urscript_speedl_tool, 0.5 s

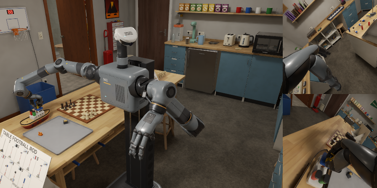R -820 789 1489, 0 100 4, 49 -4 87, 9, tips 16 33 123, 25 59 124, 6 58 124, -14 43 56. L 9 511 654, 0 100 0, 62 0 79, 96, tips 17 13 122, 29 -106 123, 6 -107 125, -18 -107 121. Base. Camera 914, 0 42 91, 100 0 0

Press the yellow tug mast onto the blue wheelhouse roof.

speedl(in_tool([0.001, 0.000, -0.023, 0.00, 0.00, 0.00]), a=5) # right
rq_move(255) # right
set_thumb([-0.001, -0.004, 0.002]) # right
set_index([0.002, 0.002, 0.000]) # right
set_middle([0.000, 0.000, 0.000]) # right
set_ring([0.000, 0.000, 0.000]) # right
speedl(in_tool([0.001, 0.000, 0.000, 0.00, 0.00, 0.00]), a=5) # left
rq_move(0) # left
set_thumb([0.000, 0.000, 0.000]) # left
set_index([0.000, 0.000, 0.000]) # left
set_middle([0.000, 0.000, 0.000]) # left
set_ring([0.000, 0.000, 0.000]) # left
set_base([0.000, 0.000, 0.000])
